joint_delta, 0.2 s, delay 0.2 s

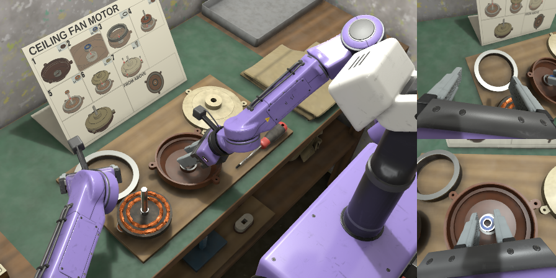R joints 110 42 49 123 26 57 73, 516 -117 876, 61 17 -78, 28 -96 1, 30. L joints 84 58 91 115 47 55 21, 582 133 967, 61 -38 -70, -53 -85 1, 94. Torso joints 731. Base. Camera -27 532 1924, 39 -53 -75, -74 -66 8

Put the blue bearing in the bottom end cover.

R490501497497486497507470 B500500500
